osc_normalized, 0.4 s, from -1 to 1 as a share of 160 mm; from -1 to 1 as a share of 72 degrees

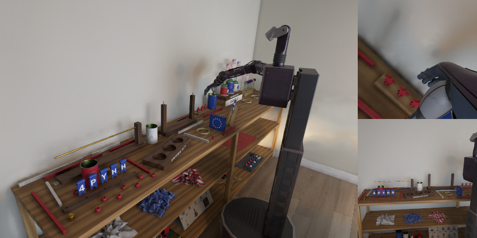R 554 -406 180, 0 1 -100, 98 -21 0, 81, tips 13 -10 103, 18 89 104, 3 90 105, -11 90 102, -24 88 86. Base. Camera 21 1422 701, 38 -85 -37, -91 -42 3

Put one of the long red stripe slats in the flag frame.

[-0.001, 0.002, 0.001, 0.000, 0.000, 0.000, -1.00, 0.000, 0.000, 0.000, 0.000, 0.000, 0.000, 0.000, 0.000, 0.000, 0.000, 0.000, 0.000, 0.000, 0.000, 0.000, 0.033, -0.154, 0.006]
